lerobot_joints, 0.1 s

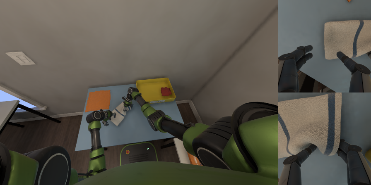R joints -22 26 54 42 -94 70, 512 46 807, -5 6 -100, 64 -77 -7, 36, tips 0 -30 145, 12 22 147, -12 24 147. L joints 9 -17 114 35 -78 118, 395 208 859, 0 0 -100, 62 -79 0, 63, tips 0 41 146, 12 -39 147, -12 -40 147. Torso joints 704. Base. Head -8 56. Camera 103 -9 1698, 55 -8 -83, -14 -99 0
{"right_j1.pos": -22.3, "right_j2.pos": 25.5, "right_j3.pos": 54.0, "right_j4.pos": 41.9, "right_j5.pos": -94.3, "right_j6.pos": 69.9, "right_grip.pos": 28, "right_thumb_x.pos": 0.0, "right_thumb_y.pos": -29.5, "right_thumb_z.pos": 145.4, "right_index_x.pos": 11.5, "right_index_y.pos": 22.2, "right_index_z.pos": 147.4, "right_middle_x.pos": -11.5, "right_middle_y.pos": 23.9, "right_middle_z.pos": 147.3, "left_j1.pos": 8.8, "left_j2.pos": -16.5, "left_j3.pos": 114.1, "left_j4.pos": 34.8, "left_j5.pos": -77.9, "left_j6.pos": 117.9, "left_grip.pos": 50, "left_thumb_x.pos": 0.0, "left_thumb_y.pos": 41.0, "left_thumb_z.pos": 145.6, "left_index_x.pos": 11.5, "left_index_y.pos": -39.4, "left_index_z.pos": 146.7, "left_middle_x.pos": -11.5, "left_middle_y.pos": -39.7, "left_middle_z.pos": 146.9, "t1.pos": 704.2, "forward.pos": 0.0, "left.pos": 0.0, "turn_left.pos": 0.0, "pan.pos": -7.9, "tilt.pos": 56.0}

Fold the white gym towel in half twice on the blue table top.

{"right_j1.pos": -22.4, "right_j2.pos": 25.5, "right_j3.pos": 54.1, "right_j4.pos": 40.6, "right_j5.pos": -93.9, "right_j6.pos": 70.1, "right_grip.pos": 54, "right_thumb_x.pos": 0.0, "right_thumb_y.pos": -46.5, "right_thumb_z.pos": 144.4, "right_index_x.pos": 11.5, "right_index_y.pos": 39.7, "right_index_z.pos": 146.8, "right_middle_x.pos": -11.5, "right_middle_y.pos": 39.9, "right_middle_z.pos": 146.7, "left_j1.pos": 8.8, "left_j2.pos": -16.5, "left_j3.pos": 114.1, "left_j4.pos": 34.8, "left_j5.pos": -77.9, "left_j6.pos": 117.9, "left_grip.pos": 50, "left_thumb_x.pos": 0.0, "left_thumb_y.pos": 41.4, "left_thumb_z.pos": 145.6, "left_index_x.pos": 11.5, "left_index_y.pos": -39.7, "left_index_z.pos": 146.8, "left_middle_x.pos": -11.5, "left_middle_y.pos": -39.5, "left_middle_z.pos": 146.9, "t1.pos": 704.2, "forward.pos": 0.1, "left.pos": -0.1, "turn_left.pos": 0.0, "pan.pos": -8.0, "tilt.pos": 56.0}
